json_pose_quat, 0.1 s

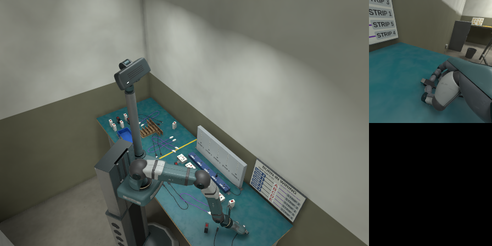R 669 184 -2, 25 53 -81, 92 -40 2, 4, tips 18 33 106, 19 60 107, 6 45 63. Base. Camera 638 -755 1617, -29 70 -65, 92 40 1
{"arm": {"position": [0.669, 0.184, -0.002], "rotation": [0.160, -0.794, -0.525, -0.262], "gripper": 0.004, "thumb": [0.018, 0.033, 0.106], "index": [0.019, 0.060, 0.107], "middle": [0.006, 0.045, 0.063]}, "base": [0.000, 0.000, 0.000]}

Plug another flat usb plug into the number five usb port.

{"arm": {"position": [0.675, 0.187, -0.003], "rotation": [0.183, -0.796, -0.481, -0.320], "gripper": 0.000, "thumb": [0.018, 0.037, 0.105], "index": [0.020, 0.054, 0.104]}}
